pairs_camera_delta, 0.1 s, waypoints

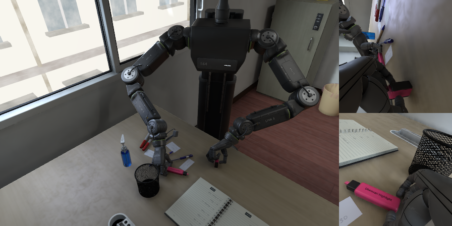R -2 255 968, 44 81 40, -35 56 -75, 17, tips 14 19 90, 14 60 91, 5 37 62, -8 34 56, -18 33 50. L 205 223 965, -9 100 -2, 98 8 -17, 12, tips 14 -22 91, 14 -57 91, 5 -37 62, -8 -34 56, -18 -33 50. Camera 774, -4 -81 -59

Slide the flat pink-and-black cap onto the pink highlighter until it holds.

R: position x=+0 y=+1 z=+2 rotation rx=+0.0 ry=+0.2 rz=+0.2 grip=-6 thumb thumb_x=+0 thumb_y=+3 thumb_z=+0 index index_x=+0 index_y=-7 index_z=+0 middle middle_x=+0 middle_y=+0 middle_z=+0 ring ring_x=+0 ring_y=+0 ring_z=+0 little little_x=+0 little_y=+0 little_z=-1 | L: position x=+0 y=+0 z=+0 rotation rx=+0.3 ry=-0.5 rz=-0.2 grip=-7 thumb thumb_x=+1 thumb_y=-4 thumb_z=+0 index index_x=+1 index_y=+7 index_z=+0 middle middle_x=+0 middle_y=+0 middle_z=+0 little little_x=+0 little_y=+0 little_z=+0
